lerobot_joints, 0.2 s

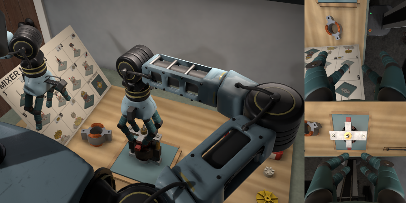R joints 104 39 -96 116 -79 88 -11, 395 -98 206, -1 -2 -100, -3 -100 2, 26, tips 18 -21 131, 19 21 131, -19 20 131, -19 -21 131. L joints 102 59 -93 123 -81 92 -119, 392 195 211, 0 -1 -100, -100 6 0, 112, tips 19 64 132, 19 -71 129, -19 -24 131, -19 24 131. Torso joints 755. Base. Camera -116 -324 780, 72 27 -64, 34 -94 -1
{"right_j1.pos": 104.1, "right_j2.pos": 38.5, "right_j3.pos": -96.4, "right_j4.pos": 116.1, "right_j5.pos": -79.2, "right_j6.pos": 88.3, "right_j7.pos": -11.3, "right_grip.pos": 23, "right_thumb_x.pos": 18.5, "right_thumb_y.pos": -21.0, "right_thumb_z.pos": 131.1, "right_index_x.pos": 18.6, "right_index_y.pos": 20.7, "right_index_z.pos": 131.0, "right_middle_x.pos": -18.6, "right_middle_y.pos": 20.5, "right_middle_z.pos": 131.1, "right_ring_x.pos": -18.6, "right_ring_y.pos": -20.6, "right_ring_z.pos": 131.2, "left_j1.pos": 101.8, "left_j2.pos": 59.0, "left_j3.pos": -93.3, "left_j4.pos": 123.3, "left_j5.pos": -80.9, "left_j6.pos": 92.0, "left_j7.pos": -119.0, "left_grip.pos": 100, "left_thumb_x.pos": 18.6, "left_thumb_y.pos": 64.0, "left_thumb_z.pos": 131.7, "left_index_x.pos": 18.6, "left_index_y.pos": -71.0, "left_index_z.pos": 129.1, "left_middle_x.pos": -18.6, "left_middle_y.pos": -24.2, "left_middle_z.pos": 131.3, "left_ring_x.pos": -18.6, "left_ring_y.pos": 24.1, "left_ring_z.pos": 131.4, "t1.pos": 754.7, "forward.pos": 0.0, "left.pos": 0.0, "turn_left.pos": 0.0}

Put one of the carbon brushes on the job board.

{"right_j1.pos": 104.2, "right_j2.pos": 34.9, "right_j3.pos": -96.2, "right_j4.pos": 115.0, "right_j5.pos": -78.6, "right_j6.pos": 87.1, "right_j7.pos": -7.8, "right_grip.pos": 23, "right_thumb_x.pos": 18.5, "right_thumb_y.pos": -21.2, "right_thumb_z.pos": 131.1, "right_index_x.pos": 18.6, "right_index_y.pos": 21.1, "right_index_z.pos": 131.1, "right_middle_x.pos": -18.6, "right_middle_y.pos": 20.9, "right_middle_z.pos": 131.2, "right_ring_x.pos": -18.6, "right_ring_y.pos": -20.9, "right_ring_z.pos": 131.2, "left_j1.pos": 102.0, "left_j2.pos": 59.0, "left_j3.pos": -93.2, "left_j4.pos": 123.3, "left_j5.pos": -80.8, "left_j6.pos": 92.1, "left_j7.pos": -119.0, "left_grip.pos": 100, "left_thumb_x.pos": 18.9, "left_thumb_y.pos": 64.0, "left_thumb_z.pos": 131.3, "left_index_x.pos": 18.6, "left_index_y.pos": -71.1, "left_index_z.pos": 129.0, "left_middle_x.pos": -18.6, "left_middle_y.pos": -24.2, "left_middle_z.pos": 132.0, "left_ring_x.pos": -18.6, "left_ring_y.pos": 24.0, "left_ring_z.pos": 131.4, "t1.pos": 753.8, "forward.pos": -0.2, "left.pos": -0.2, "turn_left.pos": 0.0}
